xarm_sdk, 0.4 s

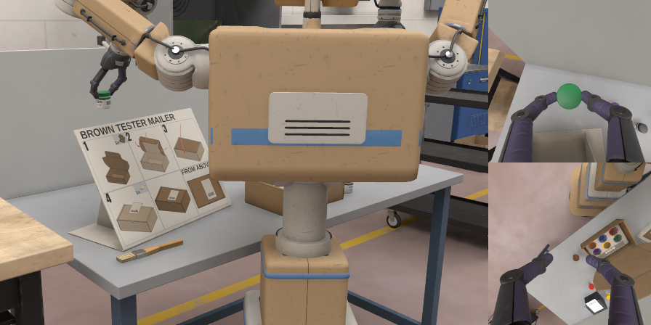R 328 -242 372, 0 0 -100, 0 100 0, 52, tips 0 -35 146, 0 34 146. L 426 518 309, 37 40 -84, 79 -61 6, 33, tips 0 25 146, 0 -25 146. Base. Camera -1260 182 548, 97 -3 -25, -3 -100 2
right.set_servo_cartesian([328.1, -242.5, 372.5, -179.9, -0.2, 180.0])
right.set_gripper_position(351)
right.move_thumb(0.0, -34.7, 145.8)
right.move_index(0.0, 33.9, 146.3)
left.set_servo_cartesian([426.2, 518.3, 309.0, 175.7, -32.9, 54.9])
left.set_gripper_position(224)
left.move_thumb(0.0, 24.7, 145.8)
left.move_index(0.0, -25.2, 146.4)
base.move(0.0, 0.0, 0.0)

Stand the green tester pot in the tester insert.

right.set_servo_cartesian([328.1, -242.9, 372.5, -180.0, -0.1, 179.9])
right.set_gripper_position(352)
right.move_thumb(0.0, -35.0, 145.7)
right.move_index(0.0, 34.2, 146.3)
left.set_servo_cartesian([415.3, 423.1, 339.4, 172.6, -28.8, 60.3])
left.set_gripper_position(125)
left.move_thumb(0.0, 9.6, 141.2)
left.move_index(0.0, -2.2, 138.8)
base.move(0.1, 0.1, 0.0)
